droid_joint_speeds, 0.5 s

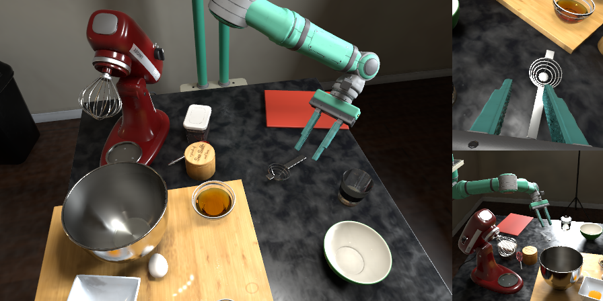R joints 14 106 -115 105 -111 101 141, 674 111 83, 46 -59 -66, -79 -62 1, 46. Camera 1202 -225 748, -65 12 -75, 18 98 1

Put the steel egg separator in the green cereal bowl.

[-0.19, -0.03, -0.10, -0.01, 0.15, 0.18, 0.35, 0.64]
